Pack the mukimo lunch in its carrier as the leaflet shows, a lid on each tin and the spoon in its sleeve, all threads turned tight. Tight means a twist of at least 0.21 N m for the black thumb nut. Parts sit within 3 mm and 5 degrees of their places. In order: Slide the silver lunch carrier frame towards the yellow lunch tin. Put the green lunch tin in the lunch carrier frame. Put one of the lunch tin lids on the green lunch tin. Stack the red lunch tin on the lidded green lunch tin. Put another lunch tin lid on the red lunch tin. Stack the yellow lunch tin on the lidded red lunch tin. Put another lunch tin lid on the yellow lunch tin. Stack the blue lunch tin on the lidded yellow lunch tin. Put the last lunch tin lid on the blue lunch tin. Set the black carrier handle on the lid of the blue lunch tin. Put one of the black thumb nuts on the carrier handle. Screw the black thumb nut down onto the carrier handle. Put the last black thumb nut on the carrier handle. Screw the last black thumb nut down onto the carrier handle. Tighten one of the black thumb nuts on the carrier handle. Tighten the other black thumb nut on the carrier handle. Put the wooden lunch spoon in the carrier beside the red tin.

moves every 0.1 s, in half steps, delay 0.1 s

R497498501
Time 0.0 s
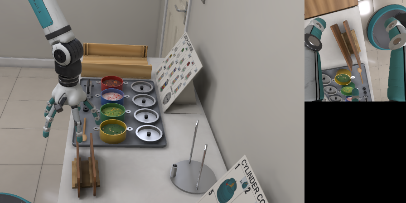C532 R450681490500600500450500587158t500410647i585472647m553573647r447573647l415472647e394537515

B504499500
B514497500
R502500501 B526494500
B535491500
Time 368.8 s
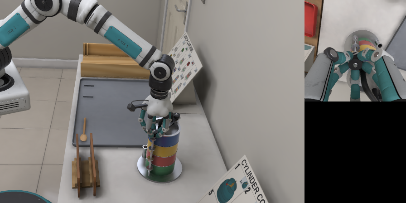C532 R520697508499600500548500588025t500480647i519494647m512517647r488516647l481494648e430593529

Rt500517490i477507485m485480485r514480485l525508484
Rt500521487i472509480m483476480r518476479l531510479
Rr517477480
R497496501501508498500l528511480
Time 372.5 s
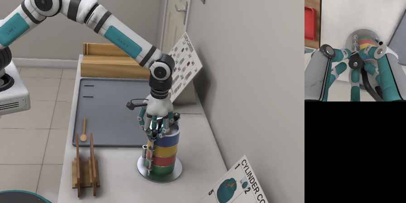C532 R520696508500600500552500585037t500474647i525492646m516522646r485521646l476491646e430592529

Rr500500501
hold
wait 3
R496500500
hold
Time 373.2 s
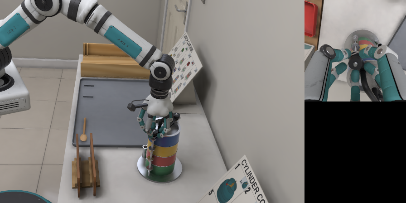C532 R520696508500600500547500588037t500474647i525492646m516521647r485521647l475492646e430592529

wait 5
Rt500504500i498501501m497497500r502496500l502501501
Rt500505500i497501501m497496500r503495500l504501501
Rt500505499i496502500m496495499r503495499l504502500
Rt500505500i495502500m497495500r504495500l506502500
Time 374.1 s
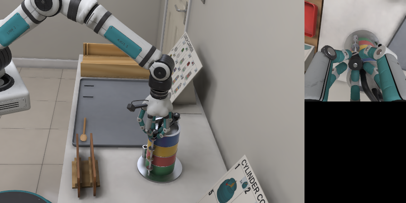C532 R520697508500600500547500588033t500476647i524492647m515520647r486520647l476492647e430592529

Rt500505500i495502500m497496500r504495500l506502500
Rt500504500i495502500m500499500r501500500l505502500
Rt500499500i494502500m500500499r500500499l501500499
Rt500511494i485505491m489486491r511485490l516505490
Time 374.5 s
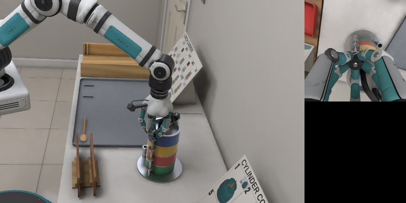C532 R520697508500600500547500588024t500481647i519494648m512517648r488516648l481494648e429592529

Rt500522487i472508480m481474480r519473479l530510479
Rt500523486i470509477m480473478r520472477l532510477
R497498498500508500500t500520488i473508481m482477481r518475480l529510480
R497496498500522500500l527512480
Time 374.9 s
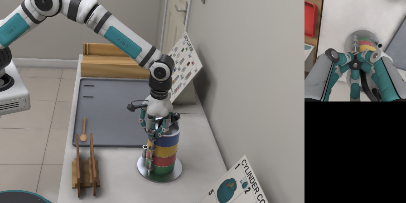C532 R520697508500600500548500588020t500482646i517495646m512514646r489514646l483493646e430592529

R497496501500532500500m481478481l527511481
R497496501500536500500t500523485i470509477m478476477r519472476l531511477
R497496501500528500500t500525483i467512474m475474474r519469473l534510474
R496496500500514500500t500528481i465514470m471473470r519465469l536509471
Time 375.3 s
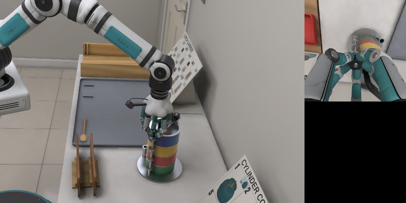C532 R520697508499600500564500577020t500482646i517493646m514512646r492516646l483496646e430593529

Ri465515469m469474469l536507471
R496496502t500527481r517464469
Rm468475469l536506471
hold
Ri465516469r516464469l536505471
hold
Rt501527481i466517469m467476469r516463469
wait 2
Rt501527481i466517469m466476469r515463468l536505471
hold
Rt501527481i466518470m465477469r514462469
Rt501527481i467518470l536507471
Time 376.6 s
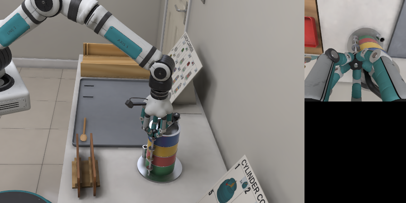C532 R520697508499600500568500574020t500483646i517493646m515512646r493516646l485494646e430593529

Rt501517490i477510484m477482482r513477484l524505485
R496496502500506500500t500503499i496502498m496497498r502495498l504501498
Rt500499500i501500500m501500500r500500499l499500500
Rr499500500
Rt500500499i500501499m499500499r499500499
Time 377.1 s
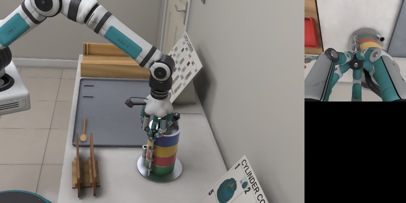C532 R520697508499600500569500572024t500480647i519492647m517513647r492518647l482494647e430593529

Rt500500499i500500499m500501499l500499499
Rt500497499i504499499m501504499r498502499l498498499
R497496501t500494500i507499500m501507500r494504500l494498500
R497486501t500494500i506500501m500506501r493504500l493498500
R498460499t500497500m499504500r495502500l495499500
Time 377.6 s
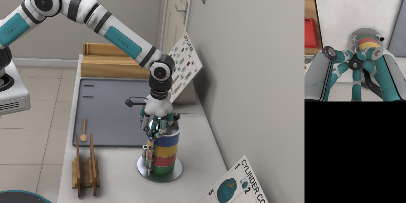C532 R520697508499600500569500572030t500477646i522492646m517516646r490520646l480492646e430593529

R501438503499510497500i501500500m499502500r498500500l498500500
R506430513499536497500m499501500
R514440524500562500500
R520460530501582503500
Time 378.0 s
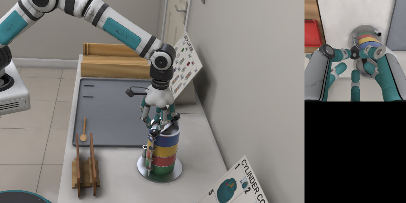C532 R521686509501600500577500563036t500474646i525492646m516520646r485522646l475492646e427590530

R522480534500592500500
R522488534500596500500
R520490533500596500500
R520494533500596500500
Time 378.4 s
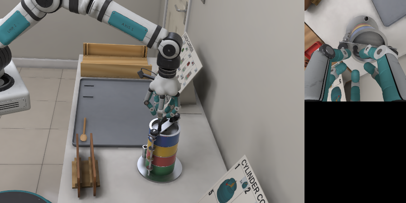C532 R526680516500600500600500503036t500474646i525492646m516521646r485521646l475492646e429591532

R522496534500598500500
R524498535501598498500
R521500535498596499500
R521500535498596499500
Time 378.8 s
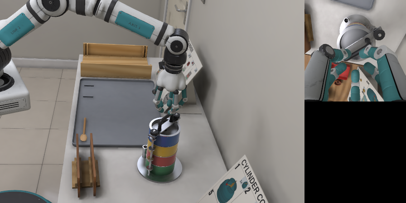C532 R531680523499600500577501436036t500474646i525492646m516521646r485521646l475492646e433595535

R521502535501600498500
R522504534501602498500
R524510535500600500500
R523516536500600500500
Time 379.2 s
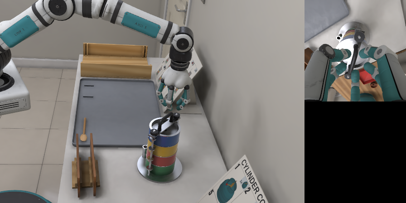C532 R536681531500600500514500401036t500474646i525492646m516521646r485521646l475492646e437599538

R518530529500582500500
R510542519498554499500
R504534509499528497500
R499514502501510498500
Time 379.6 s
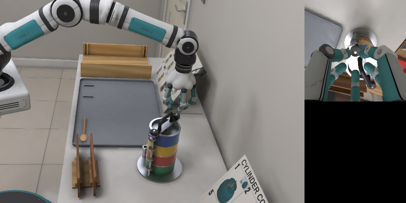C532 R541687537499600500457499410036t500474646i525492646m516521646r485521646l475492646e441604540

hold
R498498499500500500500
hold
R497498501
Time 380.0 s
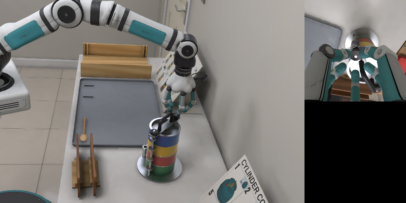C532 R541689537500600500453500412036t500474646i525492646m516521646r485521646l475492646e442605540

R498508499
R501524498500502500500
R501534498
R498532499
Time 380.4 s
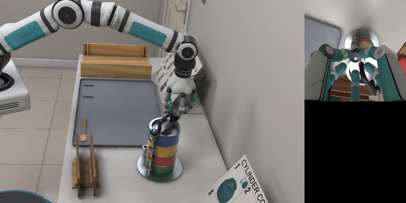C532 R541692537499600500452500412036t500474646i525492646m516521646r485521646l475492646e442606540

R496520500
hold
hold
hold
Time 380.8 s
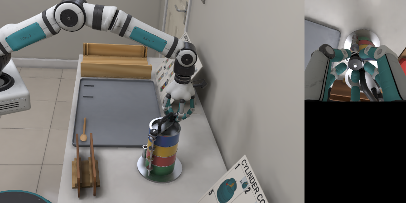C532 R541697537499600500452500412036t500474646i525492646m516521646r485521646l475492646e443607540

R497498501501498498500
Rt500503500i497501500m497497500r502497500l503501500
Rt500504500i496502500r502496500l504501500
R498498499498502499500t500504500i496502500m497496500r502496500
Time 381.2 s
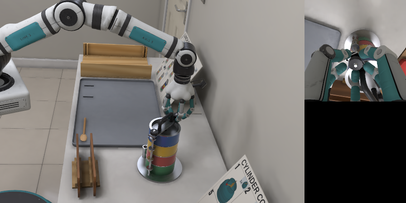C532 R541697537500600500453500412033t500475646i524492646m515520647r486520646l476492646e443607540

R498498499498500499500t500504500i496502500m497496500r503496500l504501500
R497498501500500500500t500504500i495501500m497496500r503496500l504501500
R497496501500514500500t500504500i495501500m497496500r503496500l504501500
R497498501500530500500t500500501i500500499m499500500r500499500l504502500
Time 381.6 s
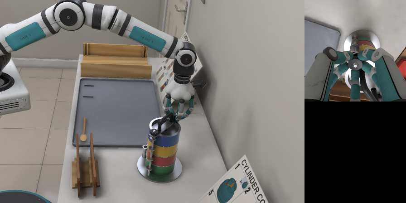C532 R541697537500600500451500413024t500480646i520494647m512516647r488516647l480493646e443607540

R497498501500538500500t500505498i492503496m495493496r505493496l507502497
R497498501500536500500t500516491i477508486m485481485r513481486l521506487
R498498499500522500500t500521487i471510480m480476479r517476480l528506480
Rt500521487i471511480m479476478r516476480l529505480
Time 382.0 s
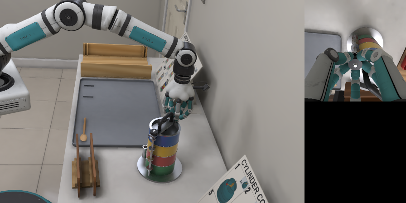C532 R541697537500600500431500427021t500481646i518493646m513513646r490515646l482496646e443607540

Rt500523485i469512477m476475475r518473477l532505477
Rt500525483i466513473m474473472r519471474l535505474
Rt500526482i465513471m473472470r520470472l536504472
Rt500526481m473473470
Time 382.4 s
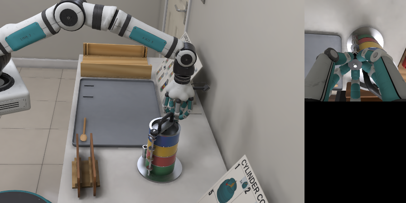C532 R541697537500600500431500428019t500482646i517494646m512512646r490514646l482497645e443607540

Rl536503472
R500494500
hold
Rt500526482m473473470l537502472
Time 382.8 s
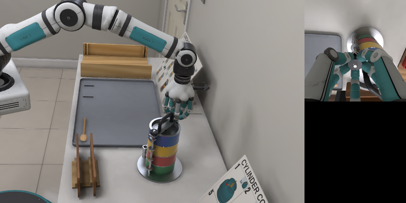C532 R541697537500600500431500428019t500482645i517495646m512513646r490514646l482497645e443607540

hold
hold
hold
Ri465512472r522471472l537502471
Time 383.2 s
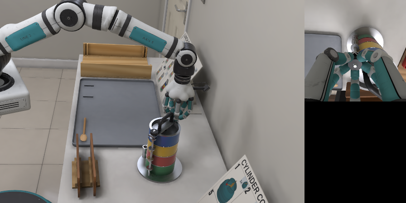C532 R541697537500600500431499428019t500482645i517495646m511513646r489513646l482496645e443607540

hold
Rm473473470l537501471
hold
R498494499501502498500t500515492i479507487m484483486r514483487l523503487
Rt500501499i498501499m498498499r502498499l503501499
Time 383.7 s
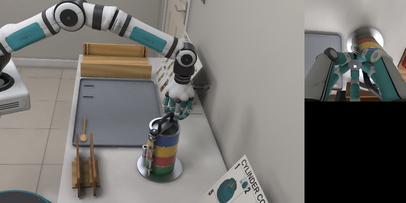C532 R541697537500600500431500428019t500482645i517495646m511513646r489513646l482494646e443607540

Rt500499500i501500500m501500500r500501500l500501500
Rl500500499
Rt500500499i500500499m500500499r500500499l500500499
R497496501500502500500t500500499i500500499m500500499r500500499
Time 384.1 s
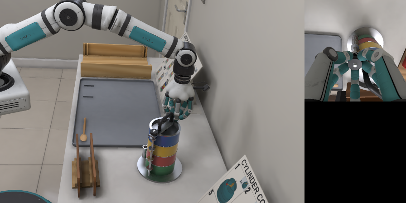C532 R542697537500600500430500428024t500479646i519494646m513515647r488516647l479495646e443607540

Rt500496499i504499499m502503499r498502499l497499499
R497496501500500500500t500494500i506498500m503506499r497505499l496497499
R498498499500492500500t500495501i505498501m502506500r497505500l496497500
R498498499500476500500t500498501m501504501l498498501
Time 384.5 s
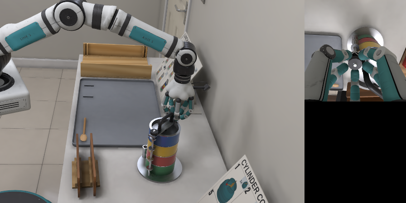C532 R542696537500600500430500428032t500475645i523493646m515518646r486518645l477494645e443607540

R497498501500466500500
R497498501500464500500
R497498501500472500500r500500501
R497498501500486500500
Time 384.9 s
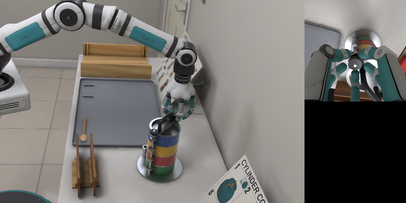C532 R542696537500600500449500414036t500474646i525492647m516521647r485521646l475492646e443607540

hold
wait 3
R497500498
hold
hold
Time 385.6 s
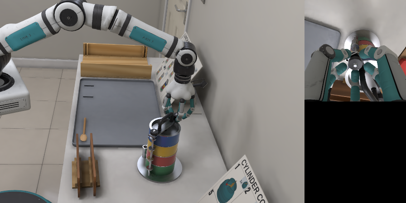C532 R542697537500600500452500412036t500474646i525492647m516521647r485521647l475492646e443607540

R497498501
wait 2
R497496501500498500500t500502500i497501500m498497500r502497500l503500500
Rt500504500i495501500m497496500r503496500l504501500
Rt500504500m497496500r503496500l504501500
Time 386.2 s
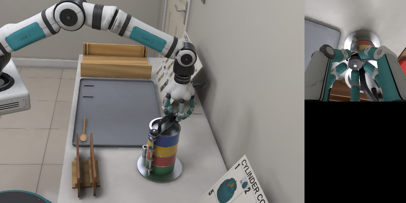C532 R541697537500600500453500412034t500475646i524493647m515520647r485520647l476492646e443607540

Rt500504500i495501500m497496500r503495500l505502500
Rt500504500i495502500m497496500r503495500l505501500
R498498499500502500500t500504501i499500500m497495500r504495500l505502500
R498500499500514500500t500499500i498501499m499499499r502498499l501500500
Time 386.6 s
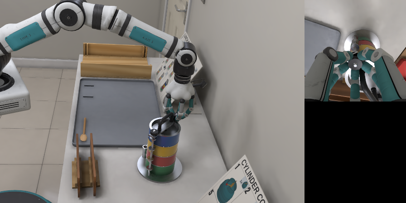C532 R541697537500600500452500412024t500479647i520493648m512516647r488516648l481494647e443607540

R497500501500530500500t500510494i483506490m490487490r511486489l515505491
R497500501500538500500t500521486i470511479m482476479r519474477l529509479
R497498501500534500500t500527481i462514468m476470469r523468468l537511469
R498496499501522498500i463514469m476472470r521468469l536508470
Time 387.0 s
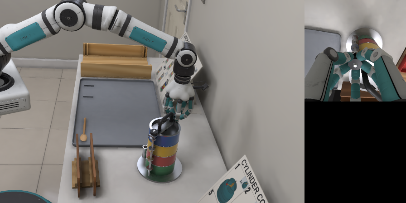C532 R541697537499600500435500424020t500481645i518493646m512513646r491515646l483497646e443607540

Rt500525483m475473471r520468470l536505472
Ri464514470m474474471l536503472
Ri464515470m473474472r519468471l536502472
hold
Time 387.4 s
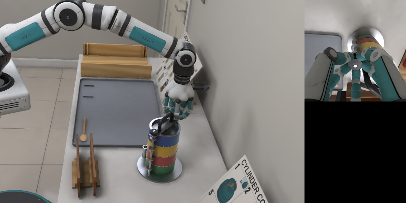C532 R541697537500600500430500428019t500482645i518493646m513512645r492515646l483498645e443607540

R500496500
Rm473475472r518468471l536502472
hold
Rm472475472l537501472
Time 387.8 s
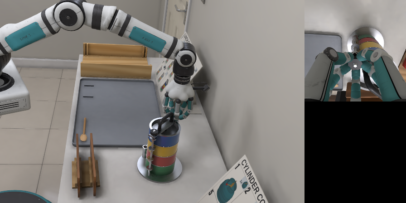C532 R541697537500600500430500428019t500482645i518494646m513512645r491514646l483497645e443607540

hold
hold
Rm472475472l537501471
hold
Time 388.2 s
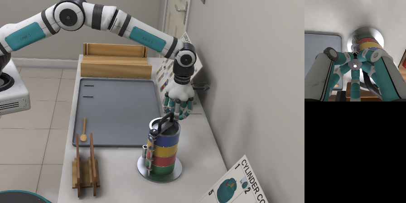C532 R541697537500600500431500428019t500482645i518495646m512512645r491514646l483496645e443607540

hold
R500496500498502499500t500522486i468510476m476477476r517472476l534502476
Rt500510495i485504492m489490492r508487492l516501492
R499496502t500500499i500499500m501500500r501500500l500501500
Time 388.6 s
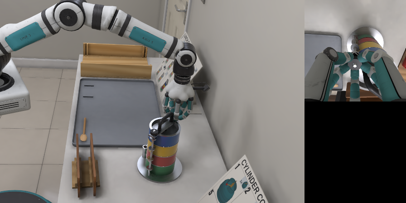C532 R541697537500600500430500428019t500481645i518496646m511513645r489513646l483495646e443607540

Rt500499500i501499500r501501500
Rm501500499r500500499l500500499
Rt500500499i500500499m500500499r500500499l500499499
Rt500498499i501499499m500501499r499500499l499499499
R498498499500496500500t500496499i503498499m502503499r498502499l497498499
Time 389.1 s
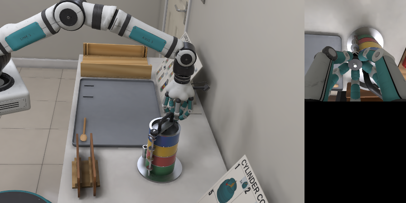C532 R541697537500600500430500429025t500479645i520495646m513515646r489516647l480496646e443607540

R498496499500484500500t500497500i503498500
R497496501500470500500t500499500m501502500
R497498501500464500500t500501501m501501501r499501500l499499501
R496498500500466500500t500500501i501499500m501503501r498503500l498499501
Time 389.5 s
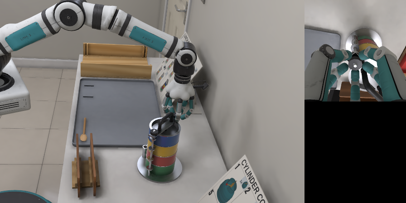C532 R542697537500600500442500419030t500476645i523494646m515517645r487518646l478494645e443607540

R497498498500480500500t500498501i501499501r498503501l498498501
Rt500498501i501499501
Rm500502501
hold
R497498501t500501500i498500500m499500500r501499500l501500500
R497498501500498500500t500505500i495501500m497496500r503496500l504501500
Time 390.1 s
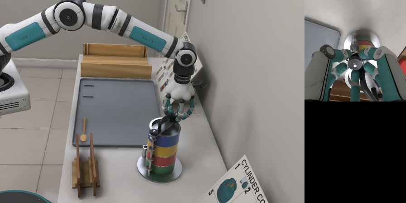C532 R541697537500600500452500412036t500475646i524492647m516521647r485521647l476492646e443607540

Ri495502500
Rt500504500i494502500m497496500r503496500l504501500
Ri494502500m497496500r503496500l504501500
Rt500499500i499500499m497496500r503496500l504501500
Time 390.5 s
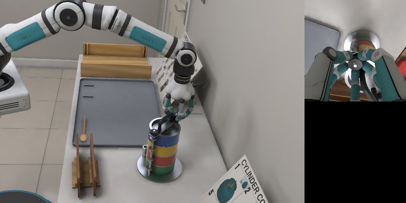C532 R541697537500600500453500412027t500479647i520494647m513517647r488517647l479493646e443607540

R497498501500502500500t500499500m497496500r500499499l504502500
R497498501500514500500t500505498i490503496m496494497r505493496l506502497
R497498501500530500500t500516491i476508486m487483486r513481486l519507487
R497498501501538498500t500522488i469511479m482476479r518475480l527509480
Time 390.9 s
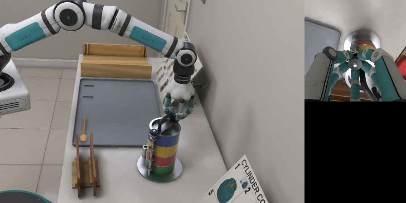C532 R541697537500600500449500414024t500479647i519493647m512515648r489516647l482494647e443607540

R497498501501536498500t500520489m482478480r517475480l527507481
R497496501500522500500t500521488i468515476m480476478r518472477l530506479
Rt500523485i466517472m476474474r519469473l533505476
Rt500525482i463519467m474473469r520467469l535504472
